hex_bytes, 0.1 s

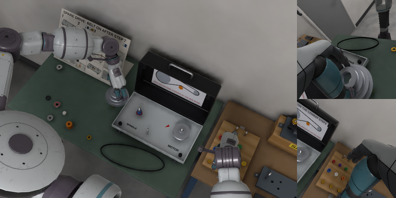R 372 1422 554, 0 100 -1, 48 1 88, 119, tips 21 -14 152, 30 130 154, 6 130 155. L -82 1573 922, 1 100 -1, -47 1 88, 61, tips 21 -17 153, 34 -96 155, 9 -101 155. Base. Camera 2537, 4 87 49, 100 -5 0

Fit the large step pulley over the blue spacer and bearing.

80080080080080080000080080080080080080080080080074F6F87DC7FA80A7DD9CE800800800800800800800800800800800800
